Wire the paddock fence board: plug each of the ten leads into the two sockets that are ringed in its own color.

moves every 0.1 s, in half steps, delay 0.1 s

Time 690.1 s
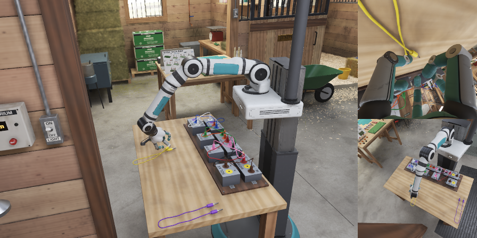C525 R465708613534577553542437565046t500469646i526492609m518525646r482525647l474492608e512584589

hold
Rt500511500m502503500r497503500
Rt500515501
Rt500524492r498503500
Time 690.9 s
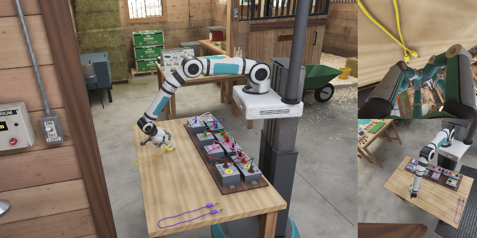C525 R465708614534577553542437565036t500509627i526492609m520528646r480528647l474492608e512584589

Rt500516479
Rt500510482
Rt500505488
hold
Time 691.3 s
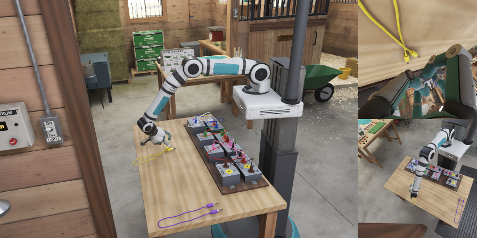C525 R465708614534577553542437565048t500527602i526492609m520528646r480528647l474492608e512584589

hold
hold
hold
R502500504
hold
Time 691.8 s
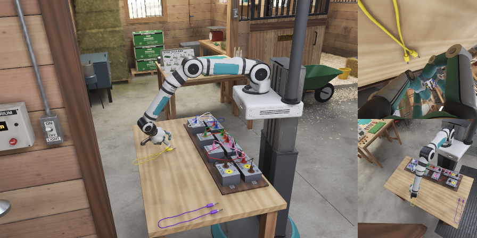C525 R465708614534577553542437565049t500528600i526492609m520528646r480528647l474492608e512584589

R502498504
hold
hold
R508514509
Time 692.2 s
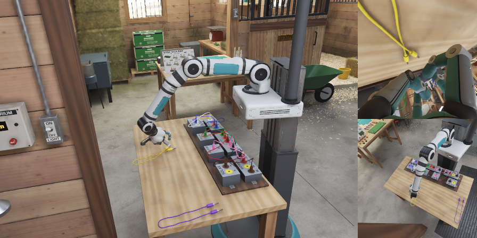C525 R465708614534577553542437565049t500528600i526492609m520528646r480528647l474492608e512584589

R513532520500502500500
R515540524
R513538520
R510540513
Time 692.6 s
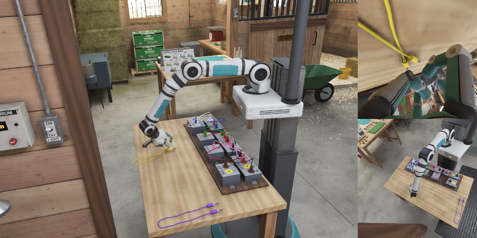C525 R468715617535577553542436565049t500528600i526492609m520528646r480528647l474492608e511588590

R505540507
R503532503
R500520500
R498508494
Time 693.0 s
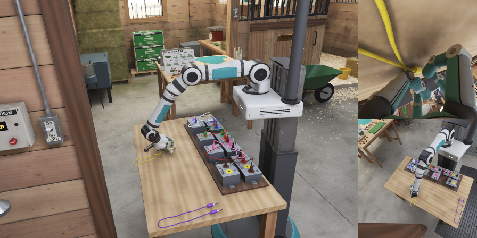C525 R468723618535577553542436564049t500528600i526492609m520528646r480528647l474492608e511596591

R493500490
R493498488
R493498488500502500500
R493498488
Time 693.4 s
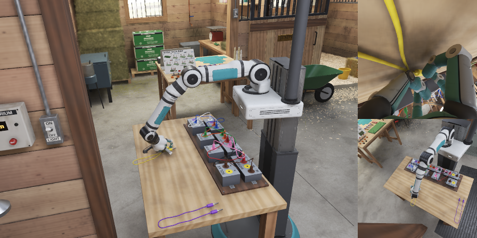C525 R467724616535577553543436564049t500528600i526492609m520528646r480528647l474492608e511597590

R493500490
R498498494
hold
hold
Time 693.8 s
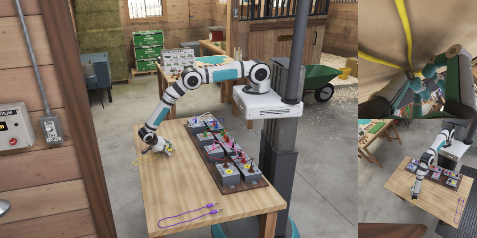C525 R465724614536577553543436564049t500528600i526492609m520528646r480528647l474492608e511600589

hold
Rm497495501r503495501
hold
hold
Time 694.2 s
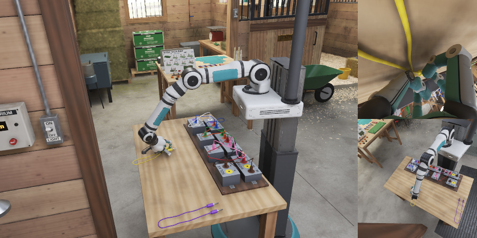C525 R465724614536577553543436564046t500528600i526492609m519526647r481527648l474492608e511599589

Rm497496501r503495501
Rm497496501r502495501
Rm497496501r502495501
Rm496495500r502494500
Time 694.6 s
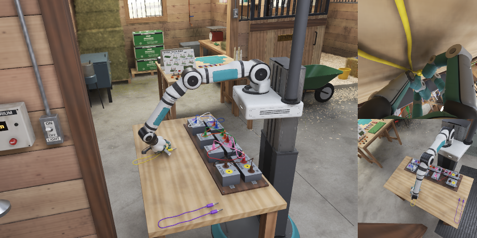C525 R465724614536577553543436564038t500528600i526492609m515521648r484522649l474492608e511599589

Rm495494499r505493499
Rm495493498r506492497
Rm494493497r508491496
Rt500500499m493493497
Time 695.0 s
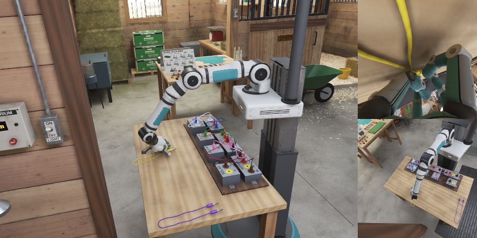C525 R465724614536577553543436564031t500528600i526492609m513516648r486517649l474492608e511599589

Rm491493496r507494496
Rm490494495
Rm487494494
R502502499t500500501m486495494
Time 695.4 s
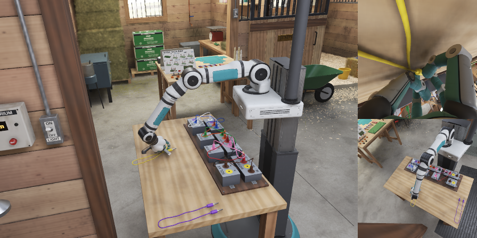C525 R465723614536577553543436564028t500528599i526492609m512513647r486514648l474492608e511599589

hold
R503498501
R503492501
R503482501
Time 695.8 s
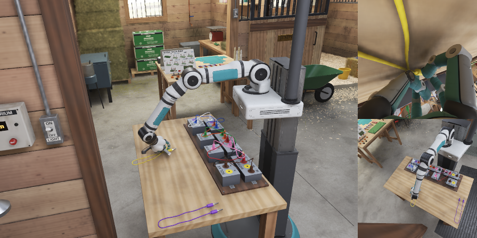C525 R465723614536577553543436564027t500528600i526492609m510512647r484514648l474492608e511599589

R503470501
R503448503
R501422502
R501406502
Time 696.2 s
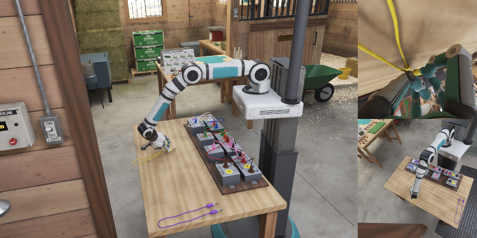C525 R465715614535577553543436564026t500528600i526492609m509510646r483513648l474492608e511592589

R503400501
R503426501
hold
R503496503
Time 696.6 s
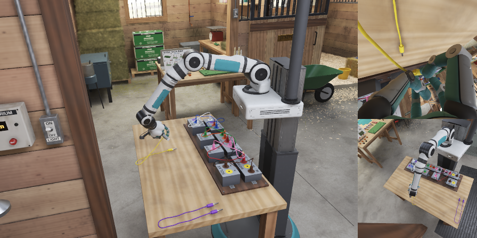C525 R465697614535577553543437564026t500528600i526492609m509510646r483513648l474492608e514576589

hold
hold
R500476489503486507500
R497454473504472514500
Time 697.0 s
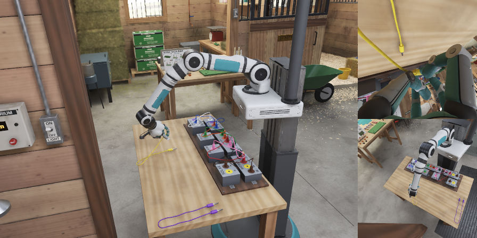C525 R465697614535577553543436564026t500528600i526492609m509510646r483513648l474492608e514576589

R496448460503466516500
R496460456501464517500
R494468450498464516500
R493470449497466514500
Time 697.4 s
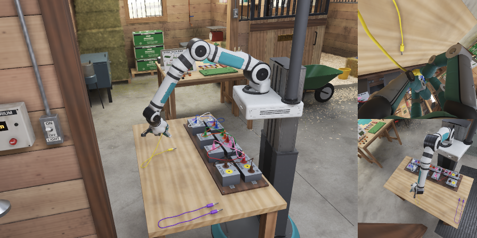C525 R463688605509579561532440573026t500528600i526492609m509510646r483513648l474492608e520561582

R495472448495466513500
R497476447493466514500
R498476444490466513500
R497476443490466511500
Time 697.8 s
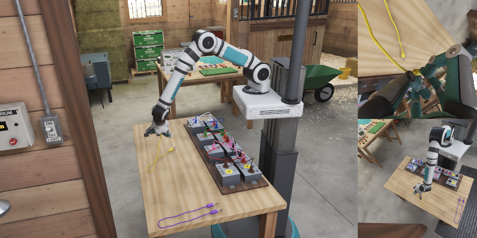C525 R461682592486581557518446582026t500528600i526492609m508510646r483513648l474492608e527551577

R499478442490466511500
R501480441488466512500
R502478440485468511500
R506478439483468507500
